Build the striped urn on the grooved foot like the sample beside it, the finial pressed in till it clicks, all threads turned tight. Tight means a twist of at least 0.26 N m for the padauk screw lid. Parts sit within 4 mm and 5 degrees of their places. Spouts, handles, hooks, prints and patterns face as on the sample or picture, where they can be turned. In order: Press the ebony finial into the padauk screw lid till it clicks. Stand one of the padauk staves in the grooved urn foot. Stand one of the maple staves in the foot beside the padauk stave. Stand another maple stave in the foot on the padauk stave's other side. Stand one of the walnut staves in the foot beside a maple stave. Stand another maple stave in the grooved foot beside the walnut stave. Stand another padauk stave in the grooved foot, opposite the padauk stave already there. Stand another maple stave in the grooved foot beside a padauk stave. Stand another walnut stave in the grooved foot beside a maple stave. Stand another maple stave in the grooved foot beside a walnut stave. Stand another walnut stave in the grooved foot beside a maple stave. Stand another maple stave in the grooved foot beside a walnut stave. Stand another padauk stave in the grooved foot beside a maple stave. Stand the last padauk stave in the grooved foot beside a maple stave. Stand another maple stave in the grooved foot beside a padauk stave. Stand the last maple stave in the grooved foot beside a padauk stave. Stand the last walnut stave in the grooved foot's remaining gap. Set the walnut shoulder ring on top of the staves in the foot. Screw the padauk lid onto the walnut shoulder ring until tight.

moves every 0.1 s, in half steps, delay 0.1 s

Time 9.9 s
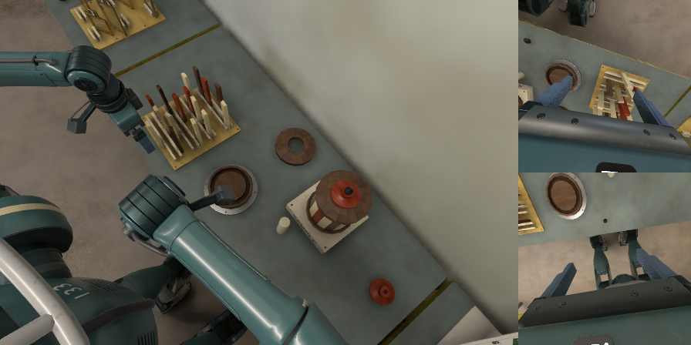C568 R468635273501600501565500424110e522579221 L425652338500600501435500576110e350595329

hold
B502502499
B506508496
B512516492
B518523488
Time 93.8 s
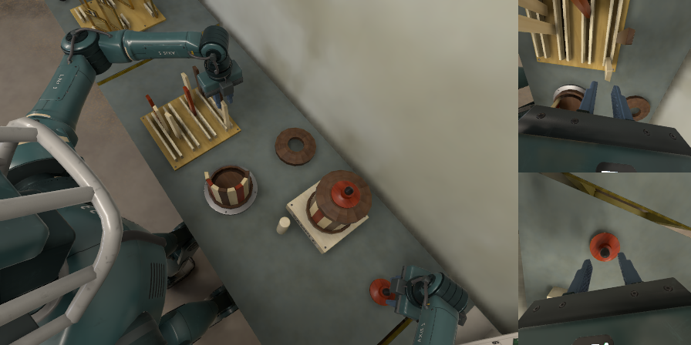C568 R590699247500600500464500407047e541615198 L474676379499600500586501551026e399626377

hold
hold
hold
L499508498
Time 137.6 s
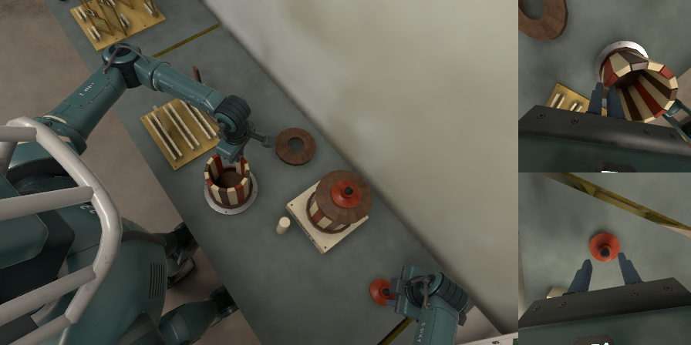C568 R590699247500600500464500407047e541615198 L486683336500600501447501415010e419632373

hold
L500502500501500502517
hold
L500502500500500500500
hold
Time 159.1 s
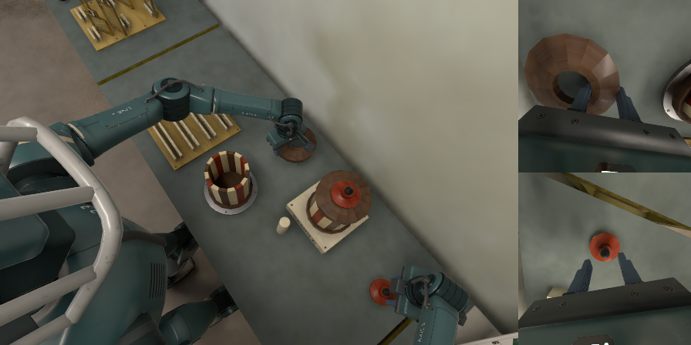C568 R590699247500600500464500407047e541615198 L520709356500600502413501451043e447641355

L450416479
L446416476498498501500
L446416476498496501500
L443416475
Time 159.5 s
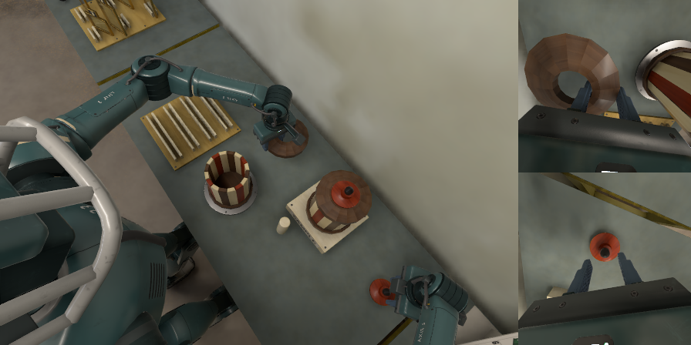C568 R590699247500600500464500407047e541615198 L510691351500600501414501449043e436634365

L441418472500498500500
L436426466500496500500
L428442461
L421460454498496501500
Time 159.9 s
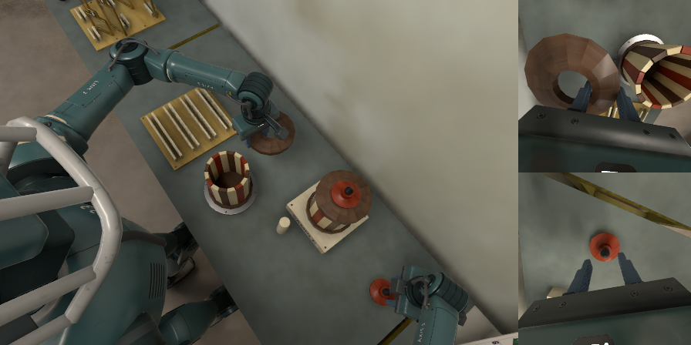C568 R590699247500600500464500407047e541615198 L496674345501600501415502447043e427627371

L417478447499496503500
L415492444499496503500
L417504442500496500500e459498510
L423512448500496500500
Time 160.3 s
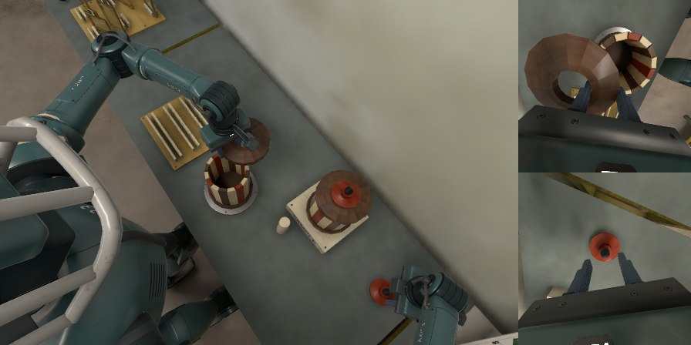C568 R590699247500600500464500407047e541615198 L479670334501600501417501444043e417626374

L430516453498496501500
L449518465498496501500
L466516478
L482510490
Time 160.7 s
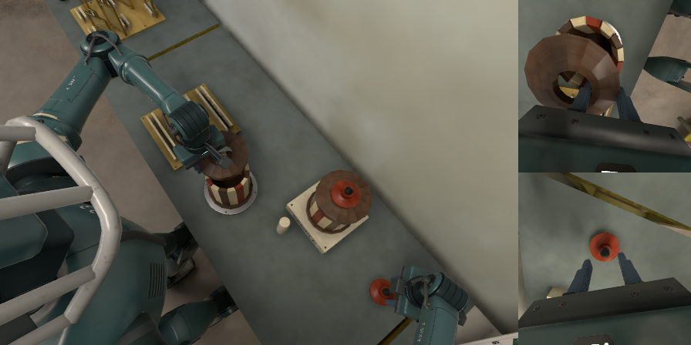C568 R590699247500600500464500407047e541615198 L465673325501600501418501442043e410627376

hold
hold
hold
hold
L508502490
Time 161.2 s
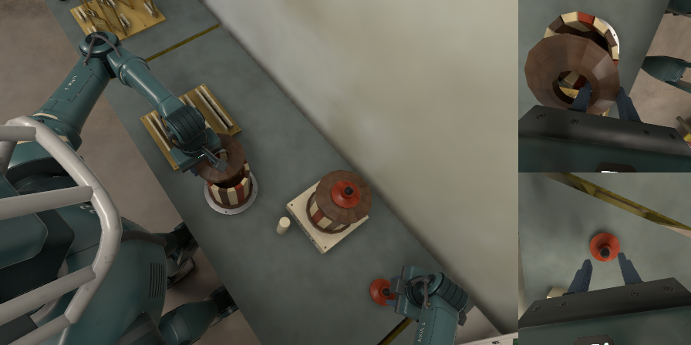C568 R590699247500600500464500407047e541615198 L464674324501600501419501442043e409627376

L515504479
L520506474
L520506472
L516508476
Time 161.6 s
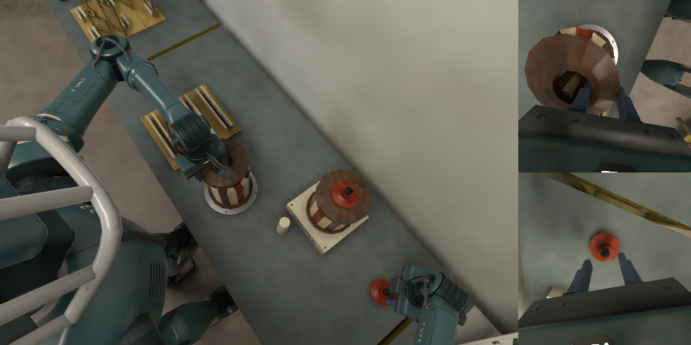C568 R590699247500600500464500407047e541615198 L467676320501600501419501442043e414629375

L511510484
L507510491
L502512499
L500512500
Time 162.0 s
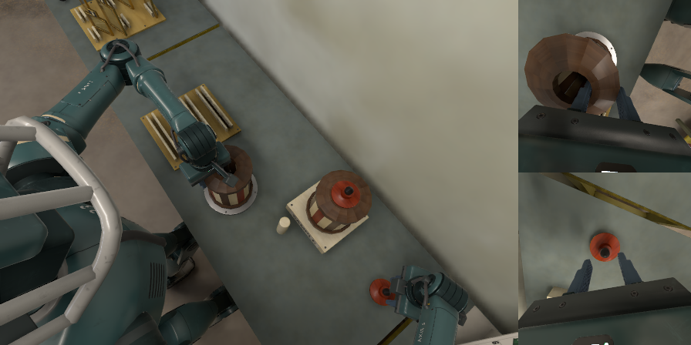C568 R590699247500600500464500407047e541615198 L469678317501600501419501442043e419630373

L500510500
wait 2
L500500500
hold
R500502500 L500500500500500500518
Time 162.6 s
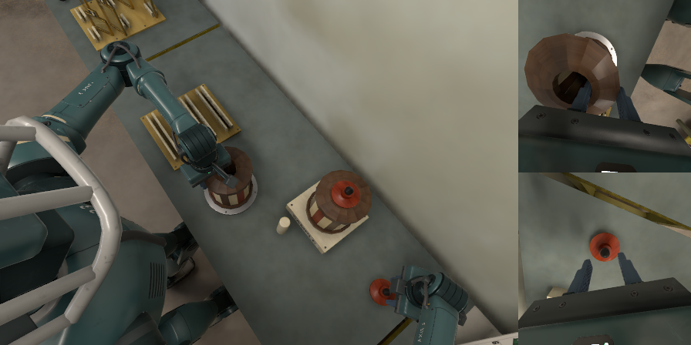C568 R590699247500600500464500407047e541615198 L469680317501600500419501442043e419631373

R500514500
R500528500
R502538499
R502540499
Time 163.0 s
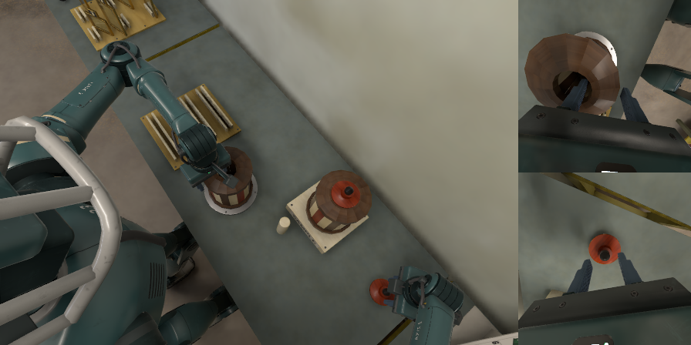C568 R590703247500600500464500407047e542617199 L469680317501600500418501442061e419631373

R500540500501500497500
R499532498501500497460 L500498500
R499520498500500500460 L500482500
R502508499500500500460 L498464501
